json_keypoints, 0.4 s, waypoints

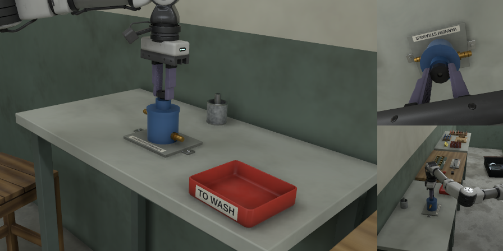R 743 182 982, -1 0 -100, -40 92 0, 29. Camera 435 -712 1241, 36 87 -34, 93 -37 4
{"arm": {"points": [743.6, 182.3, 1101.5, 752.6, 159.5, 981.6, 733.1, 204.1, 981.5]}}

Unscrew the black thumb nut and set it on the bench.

{"arm": {"points": [743.2, 181.3, 1102.2, 752.5, 178.6, 982.2, 733.4, 184.5, 982.2]}}
